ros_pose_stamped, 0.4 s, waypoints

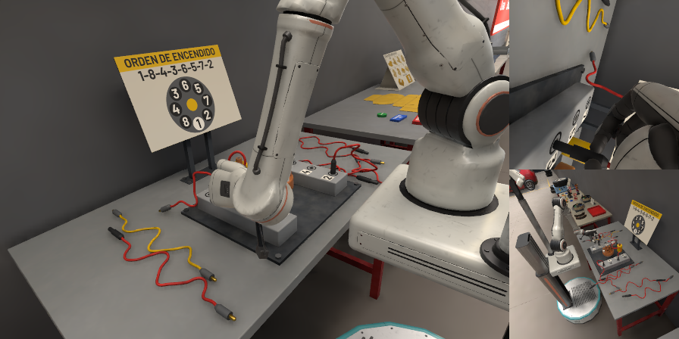R 481 139 936, 28 -86 -42, 94 33 -3, 0, tips 24 50 154, 27 80 156, 9 64 89, -15 61 79, -32 60 71. Base. Camera -5 645 1328, 61 -67 -43, -76 -64 -7
pose: {position: {x: 0.4808, y: 0.1385, z: 0.9357}, orientation: {x: 0.480, y: 0.691, z: -0.325, w: 0.431}}
gripper: {position: 0.0003}
thumb: {thumb_x: 0.0242, thumb_y: 0.0501, thumb_z: 0.1538}
index: {index_x: 0.0265, index_y: 0.0796, index_z: 0.1560}
middle: {middle_x: 0.0091, middle_y: 0.0637, middle_z: 0.0886}
ring: {ring_x: -0.0146, ring_y: 0.0612, ring_z: 0.0788}
little: {little_x: -0.0319, little_y: 0.0599, little_z: 0.0715}
base: {forward: 0.0000, left: 0.0000, turn_left: 0.000}

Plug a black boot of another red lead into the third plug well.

pose: {position: {x: 0.4812, y: 0.1383, z: 0.9448}, orientation: {x: 0.481, y: 0.690, z: -0.324, w: 0.432}}
gripper: {position: 0.0000}
thumb: {thumb_x: 0.0302, thumb_y: 0.0723, thumb_z: 0.1426}
index: {index_x: 0.0299, index_y: 0.0598, index_z: 0.1442}
middle: {middle_x: 0.0091, middle_y: 0.0647, middle_z: 0.0866}
ring: {ring_x: -0.0148, ring_y: 0.0612, ring_z: 0.0785}
little: {little_x: -0.0315, little_y: 0.0606, little_z: 0.0702}
base: {forward: 0.0000, left: -0.0004, turn_left: 0.000}
